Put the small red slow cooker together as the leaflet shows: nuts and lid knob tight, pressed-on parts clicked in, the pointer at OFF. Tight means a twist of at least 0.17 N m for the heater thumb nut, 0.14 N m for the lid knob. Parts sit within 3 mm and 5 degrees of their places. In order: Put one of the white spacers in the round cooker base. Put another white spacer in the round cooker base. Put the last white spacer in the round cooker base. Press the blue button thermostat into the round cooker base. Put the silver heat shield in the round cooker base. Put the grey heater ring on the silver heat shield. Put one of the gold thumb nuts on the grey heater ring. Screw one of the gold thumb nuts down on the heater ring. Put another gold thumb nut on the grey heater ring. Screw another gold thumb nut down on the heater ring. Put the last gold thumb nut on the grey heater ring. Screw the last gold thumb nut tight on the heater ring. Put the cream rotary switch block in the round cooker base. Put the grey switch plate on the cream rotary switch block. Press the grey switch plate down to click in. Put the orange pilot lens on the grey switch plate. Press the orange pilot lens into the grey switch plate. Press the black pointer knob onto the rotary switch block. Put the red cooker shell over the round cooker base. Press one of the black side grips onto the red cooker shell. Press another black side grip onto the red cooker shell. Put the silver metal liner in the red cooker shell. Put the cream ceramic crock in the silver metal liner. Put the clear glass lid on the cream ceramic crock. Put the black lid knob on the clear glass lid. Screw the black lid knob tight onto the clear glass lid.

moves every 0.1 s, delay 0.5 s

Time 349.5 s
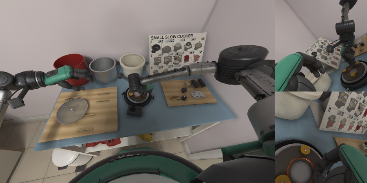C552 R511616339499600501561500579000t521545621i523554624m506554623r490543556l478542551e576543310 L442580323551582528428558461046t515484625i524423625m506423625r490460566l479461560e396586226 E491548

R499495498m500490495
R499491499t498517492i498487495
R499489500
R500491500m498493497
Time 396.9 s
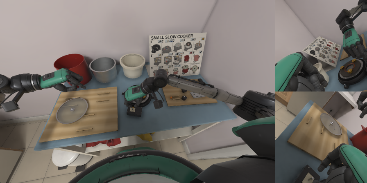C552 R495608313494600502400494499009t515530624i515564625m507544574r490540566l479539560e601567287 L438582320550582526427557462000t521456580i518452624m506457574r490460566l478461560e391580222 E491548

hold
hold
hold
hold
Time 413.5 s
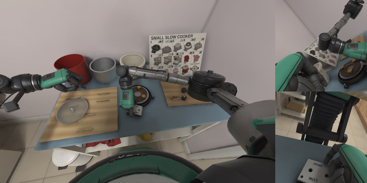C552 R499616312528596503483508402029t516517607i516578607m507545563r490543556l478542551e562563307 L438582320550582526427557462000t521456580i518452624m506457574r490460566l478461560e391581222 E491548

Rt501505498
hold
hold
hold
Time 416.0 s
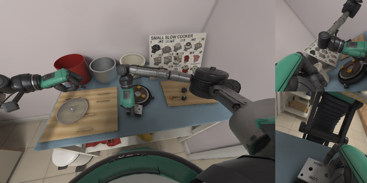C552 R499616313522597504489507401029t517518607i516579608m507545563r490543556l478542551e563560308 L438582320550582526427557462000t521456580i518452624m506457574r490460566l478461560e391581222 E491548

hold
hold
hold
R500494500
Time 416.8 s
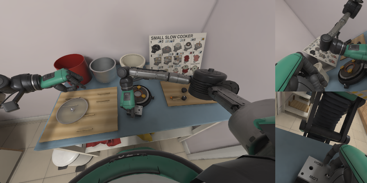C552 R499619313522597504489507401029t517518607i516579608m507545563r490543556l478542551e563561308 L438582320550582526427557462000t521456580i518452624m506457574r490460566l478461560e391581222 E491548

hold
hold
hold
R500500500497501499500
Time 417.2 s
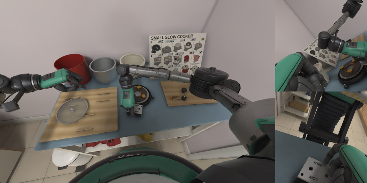C552 R499614313522597504489507401029t515518607i516579608m507545563r490543556l478542551e563559308 L438582320550582526427557462000t521456580i518452624m506457574r490460566l478461560e391581222 E491548

R500501500494503498500
R500503500493504498500
R500504500494503498500
R500505499
R501505499
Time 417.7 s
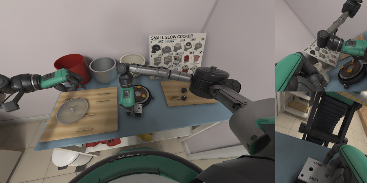C552 R499614313523597503489505401029t515518607i516579608m507545563r490543556l478542551e563560308 L438582320550582526427557462000t521456580i518452624m506457574r490460566l478461560e391581222 E491548

R501505500
R500506500
R500506500
R500505500
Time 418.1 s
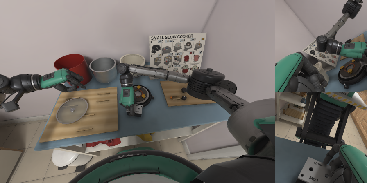C552 R499615313525597494485497401029t515518607i516579608m507545563r490543556l478542551e561561308 L438582320550582526427557462000t521456580i518452624m506457574r490460566l478461560e391581222 E491548

R500505500
R500504500
R500502500t501504499
hold
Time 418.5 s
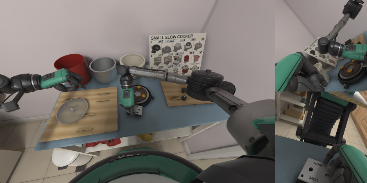C552 R499618313525597494485498401029t515518607i516579608m507545563r490543556l478542551e561562307 L438582320550582526427557462000t521456580i518452624m506457574r490460566l478461560e391581222 E491548

hold
Rt500502499i500497499
Rt500501500i500499500
Rt500499500i500501501
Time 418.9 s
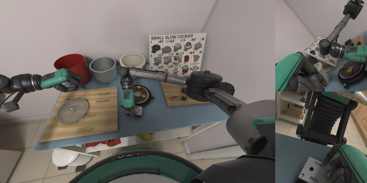C552 R499620313525597494485498401029t515518607i516579608m507545563r490543556l478542551e560563307 L438582320550582526427557462000t521456580i518452624m506457574r490460566l478461560e391581222 E491548

R500499499t499498500i499502503
Rt499497502i499503505
Rt499494506i499505507m500499503r500499502l500499501
Ri500502504m500499507r500500504l500500503
Rm500498507r500499505l500499503
Rt501499502m500500506r500497505l501498506
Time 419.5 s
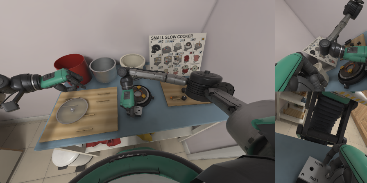C552 R499620313525597494485498401030t515517607i516579608m507545563r490543556l478542551e560563307 L438582320550582526427557462000t521456580i518452624m506457574r490460566l478461560e391581222 E491548

Rm500500504r500497504
R500499500m500500503r500498503l500500503
Rr500500502l500500502
R500495500m500500502r500500502
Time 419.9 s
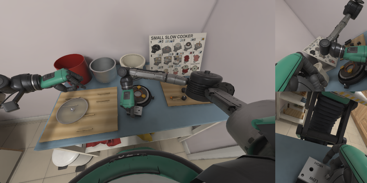C552 R499620313525597494485498401038t514511612i515584615m507544568r490543559l478541553e560563307 L438582320550582526427557462000t521456580i518452624m506457574r490460566l478461560e391581222 E491548

R500487500e502492503
R500482500500501500500r500501501
R500483500
R500488500e501491504
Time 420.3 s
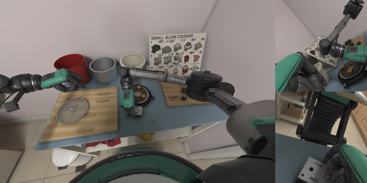C552 R499620313525597494485498401037t515511614i515583615m507543573r490539564l478540558e560563307 L438582320550582526427557462000t521456580i518452624m506457574r490460566l478461560e391581222 E491548

R500494500
hold
hold
hold
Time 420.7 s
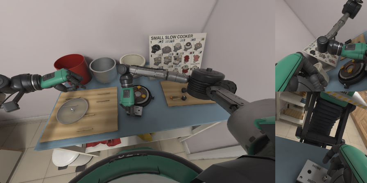C552 R499614313525597494484498401038t515511614i515583615m507543575r490540566l478539559e562560308 L438582321550582526427557462000t521456580i518452624m506457574r490460566l478461560e391581222 E491548

Rt512505502i500507501m499500504r500500501
Rt539524500i502523503m498508528r500500516l501498504
Rt553546488i506545493m497548550r497519544l497506528
Rt543562472i507548482m498593532r493569549l488538544
Rt511565463i509533481m500594500r492599515l478573526
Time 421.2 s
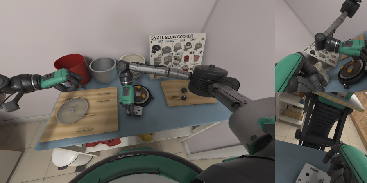C552 R499612313525597494484498401038t515511614i515583615m507544575r490540566l478539559e562558309 L438582320550582526427557462000t521456580i518452624m506457574r490460566l478461560e391581222 E491548

Rt486551469i506513490m502557480r496578490l482572499
Rt485527482i504505495m501516490l495540487
Rt490507498i498493507m500498501r501506495l500511492
Rt495488510i492466524m499464517r501479512l501496503
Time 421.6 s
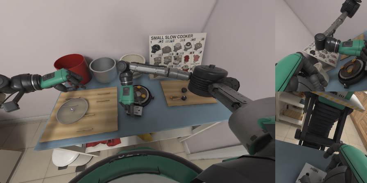C552 R499612313525597494484498401037t564542610i519619614m503570620r489548600l481542579e562558309 L438582320550582526427557462000t521456580i518452624m506457574r490460566l478461560e391581222 E491548

Rt490474514i491432529m500417503r504431512l506467513
Rt479462510i495418516m502409468r506408478l515432497
Rt468457497i499444503m502441451r506430451l516433467
Rt475469493i500475497m502481464r503472453l507460460
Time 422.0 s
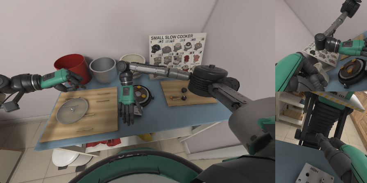C552 R499612313525597494484498401027t561602573i526642599m504646609r483640603l458615592e562558309 L438582320550582526427557462000t521456580i518452624m506457574r490460566l478461560e391581222 E491548

Rt485484494i500493498l505491472
Rt493496496m500499495l503500490
Rt497498499i501495499l501500495
R501499500501500503500t498497499l501500498
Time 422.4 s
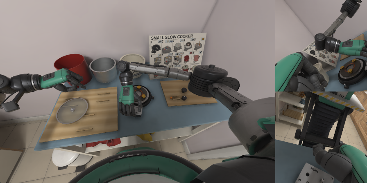C552 R499612313525597494484498401000t543571588i516565628m505551599r488552601l473561599e562558309 L438582320550582526427557462000t521456580i518452624m506457574r490460566l478461560e391581222 E491548

R501498500502500506500t499498499i500498500
R502497500502500510500t499498500i500499500
R503497500503500513500
R503498499503500513500
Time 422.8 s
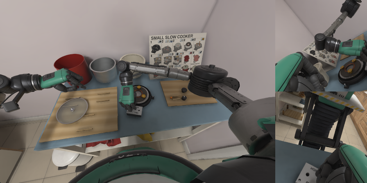C552 R499612313525597494484498401000t523548581i517551625m506544575r490540567l477539561e562558309 L438582320550582526427557462000t521456580i518452624m506457574r490460566l478461560e391581222 E491548

R502500499503500511500
R502505500502500507500
R501509500
R500507500
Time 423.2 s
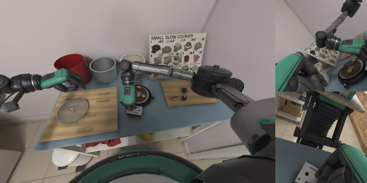C552 R499611313514599497484499401000t521545580i517548625m506543574r490540566l478539560e569558308 L438582320550582526427557462000t521456580i518452624m506457574r490460566l478461560e391581222 E491548

hold
R500500500
hold
hold
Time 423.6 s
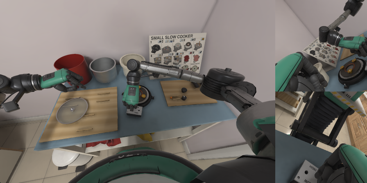C552 R499612313501600501484501401000t521544580i518547624m506543574r490540566l478539560e574560306 L438582320550582526427557462000t521456580i518452624m506457574r490460566l478461560e391581222 E491548

R500502499
R499504499
R499505500
R500504500
R500504500
R500506500
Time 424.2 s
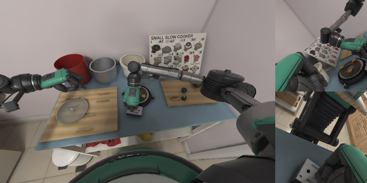C552 R499614313501600500484501401000t521544580i518547624m506543574r490540566l478539560e574560306 L438582320550582526427557462000t521456580i518452624m506457574r490460566l478461560e391581222 E491548

R501508500
R501510501
R501512501i499503501
R501513502
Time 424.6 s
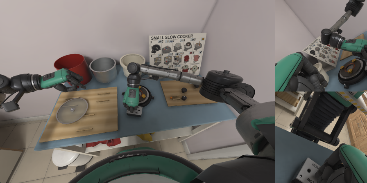C552 R499615313501600500484500401000t521544580i518546624m506543574r490540566l478539560e574561306 L438582321550582526427557462000t521456580i518452624m506457574r490460566l478461560e391581222 E491548

R500500501
R501500502
Ri499505502
Ri499502501
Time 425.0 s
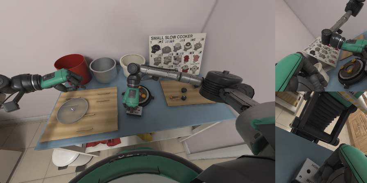C551 R499616313501600500484500401000t521544580i518544623m506543574r490540566l478539560e573562306 L438582321550582526427557462000t521456580i518452624m506457574r490460566l478461560e391581223 E491548

hold
hold
hold
R501499501i499503501
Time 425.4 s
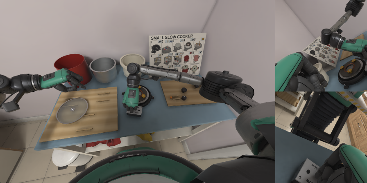C552 R499615312501600500484500401000t521544580i517547624m506543574r490540566l478539560e574561305 L438582320550582526427557461000t521456580i518452624m506457574r490460566l478461560e391581222 E491548

R501497501
R501495500
R500493500i500499500
R500489500
R500486500
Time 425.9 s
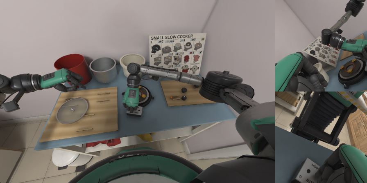C552 R499616313501600500484501401000t521544580i517547624m506543574r490540566l478539560e574561305 L438582320550582526427557462000t521456580i518452624m506457574r490460566l478461560e391581222 E491548

R500490500
hold
hold
hold
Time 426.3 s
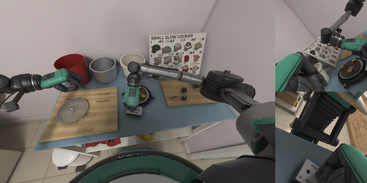C552 R499613313501600500484501401000t521544580i517549625m506543574r490540566l478539560e574560306 L438582320550582526427557462000t521456580i518452624m506457574r490460566l478461560e391581222 E491548

Rt500501502i500503501
Rt499498518i498517504
Rt497481538i498537503
Rt495458540i498548499
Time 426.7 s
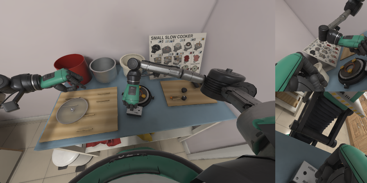C552 R499610313501600500484501401000t521544580i517548625m506543574r490540566l478539560e574560306 L438582320550582526427557462000t521456580i518452624m506457574r490460566l478461560e391581222 E491548

Rt496449523i500540495l501500500
hold
Rt499482498
Rt499493499
hold
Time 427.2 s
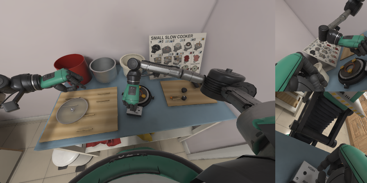C552 R499610313501600500484501401022t518526618i515583628m506543574r490540566l478539560e574560306 L438582320550582526427557462000t521456580i518452624m506457574r490460566l478461560e391581222 E491548

hold
R502489501500502500500t500510501i500495500
R506481503500505500500t500515501i500490500
R517485508500511500500t500514501i500491500
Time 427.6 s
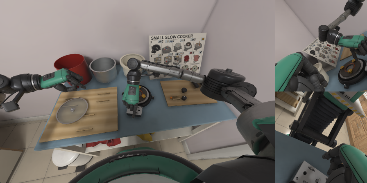C552 R499610313501600500484501401068t515489623i515601625m506543574r490540566l479539560e574560306 L438582320550582526427557462000t521456580i518452624m506457574r490460566l478461560e391581222 E491548

R529494513500518500500t500512500i500495499
R539498518500524500500t500512500i499493499e543493483
R544499521500528500500t500512500i499490500e547490478
R546499522500530500500t500511500i500489500e545490474
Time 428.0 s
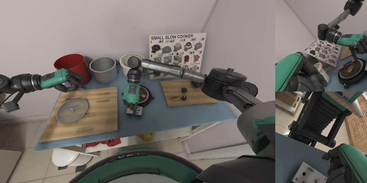C552 R500606313501600501481501402057t515497624i515595627m506543574r490540566l479539560e576558306 L438582320550582526427557462000t521456580i518452624m506457574r490460566l478461560e391581222 E491548

R547500523500531501500t500509500i500489500e542489471
R547500523500531501500t500509500i500488500
R547499522500530500500t500501500i500495500
R546499521500529499500t501503499i501494499m500500499r500500499l500501499
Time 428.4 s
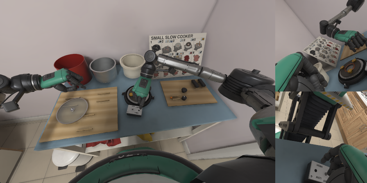C552 R515604320501600501449501414036t515513624i515584626m506543574r490540566l479539560e593555299 L438582320550582526427557462000t521456580i518452624m506457574r490460566l478461560e391581222 E491548

R543499521500528500500t500501500i500496500m500500501l500501500
R537499518500524500500t500504500i500496500m500500501
R530500514500519500500t500501500i499500500
R521500510500513500500t500505499i500495499m500501499l501500499
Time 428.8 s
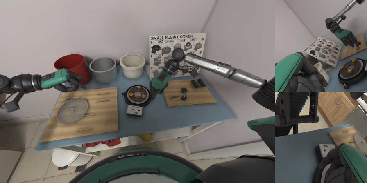C552 R536604330500600500416500446020t515522625i515572626m506543574r490540566l479539560e610551286 L438583321550582526427557462000t521456580i518452624m506457574r490460566l478461560e391581222 E491548

R513500506500509500500t500501500i500499500m500501500r500500501l501500500
R506499503t500502500i500496500r500501500
R502499501t501506499i501493498m500500498r500501498l500500498
Rt500500501i500501500m500500501r500500501l500499500
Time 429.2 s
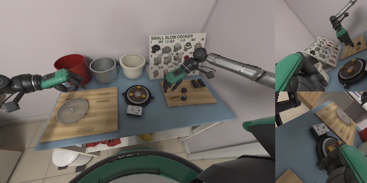C552 R552603338500600500402500479016t515525624i515569626m506543574r490540566l478540560e618546277 L438583321550582526427557462000t521456580i518452624m506457574r490460566l478461560e391581222 E491548

Rt500498500m500500501r500499501
R500501500500501500500t499498501i499504501l500500501
R501506498500504500500t500504499i500496499m500500499r500500499
R502513496500506499500t500501500i500498500m500499500r500501500
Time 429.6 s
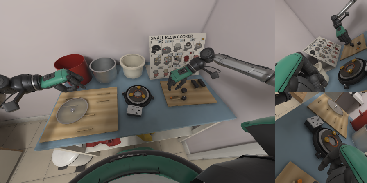C552 R556603340499600500401499487011t515528624i516564625m506544573r490541565l479540559e619545275 L438583321550582526427557462000t521456580i518452624m506457574r490460566l478461560e391581222 E491548

R503521495500509499500t500504499i500497499
R504526494501511500500t500499501i500501501m500500501
R504527495501509500500
R502524497500505500500
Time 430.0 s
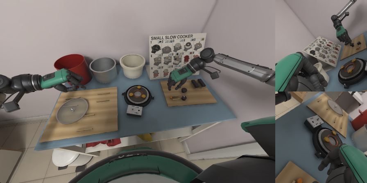C552 R556604340499600500401499489012t515528624i515566625m506544574r490540566l479539559e620545274 L438583321550582526427557462000t521456580i518452624m506457574r490460566l478461560e391581222 E491548

R500520499500502500500t500499500r500499500
R500515500i499500500
R500508500
hold
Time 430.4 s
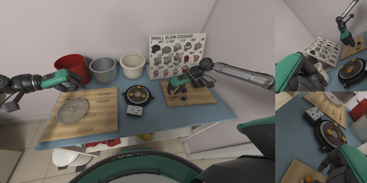C552 R558615338500600500400500503010t515529625i516565626m506543574r490541566l479539559e621545271 L438583321550582526427557462000t521456580i518452624m506457574r490460566l478461560e391581222 E491548

hold
hold
Rt500506500i501493500
hold
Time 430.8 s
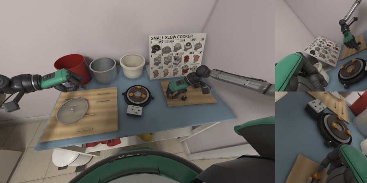C552 R558622337501600500400501505011t515528625i515565626m506543575r490540566l479539559e621547271 L438583320550582526427557462000t521456580i518452624m506457574r490460566l478461560e391581222 E491548

Rt500506500i501493500
Rt500505500i501493500
Rt500502499i500497499
Rt501506498i501493497m500500498r500501499l500500499
Rt501509497i501491496m500500497r500500497l501500497
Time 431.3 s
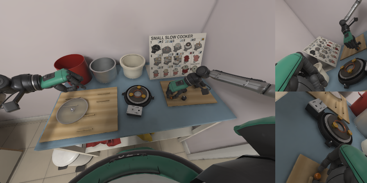C552 R558622337501600500400501505005t515532625i516561626m506543575r490540566l479539559e621547271 L438583321550582526427557462000t521456580i518452624m506457574r490460566l478461560e391581222 E491548

Ri501492497m500500497
Rt501509497m500500497r500500497l501501497
Rm500500497r500500497l500500498
Rm500500497r500500497l500500498
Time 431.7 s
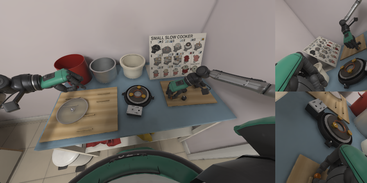C552 R558621337501600500400501505002t515533625i516558626m506544574r490540566l478539559e621547271 L438583321550582526427557462000t521456580i518452624m506457574r490460566l478461560e391581222 E491548

Rm500500497r500500497l500500498
hold
R499494500t501510497i502490497m500500497r500501497l500501498
R497484499t501511497m500500497l500501498
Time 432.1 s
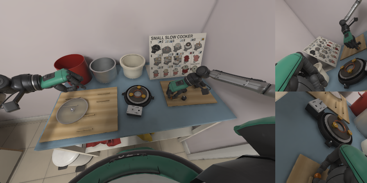C552 R558622337501600500400501505001t515534624i516557625m506544570r490540562l479540556e621547271 L438583321550582526427557462000t521456580i518452624m506457574r490460566l478461560e391581222 E491548

R487481494i502489497m500500497
R471488486m500500497r499501499l500501499e500495502
R459494480i501489496m500501498l500501499
R454496478
